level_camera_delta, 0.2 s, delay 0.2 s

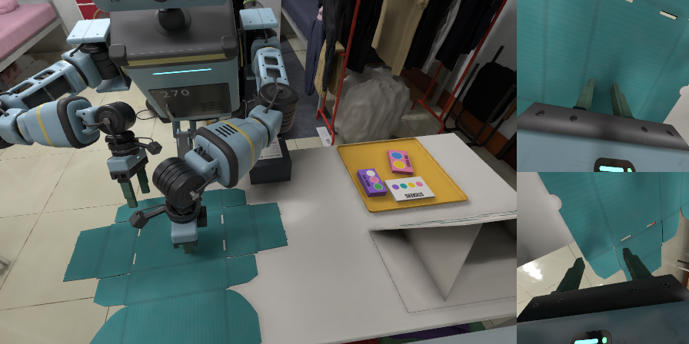R -332 539 438, 6 92 -40, 1 -40 -92, 70. L -179 552 307, -14 99 -2, -19 -1 98, 30. Base. Camera 586, -2 72 69, 100 3 0

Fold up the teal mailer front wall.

R508505509491489506500 L493526500500507500500 B500500500
